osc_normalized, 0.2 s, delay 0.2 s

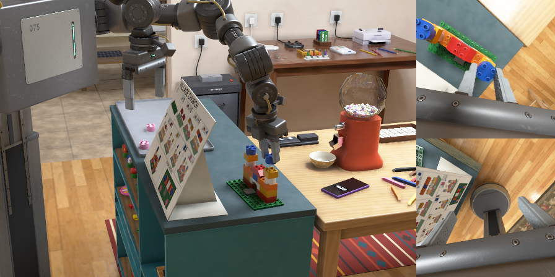R 456 -38 363, 0 0 -100, 0 -100 0, 110. L 652 276 146, 7 24 -97, 95 -30 0, 30. Base. Camera 1295 -1184 803, -47 81 -36, 86 51 2

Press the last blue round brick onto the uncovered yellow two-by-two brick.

[0.000, 0.000, 0.000, 0.000, 0.000, 0.000, -1.00, 0.002, -0.001, -0.003, 0.000, 0.000, 0.000, 1.00, 0.000, 0.000, 0.000]
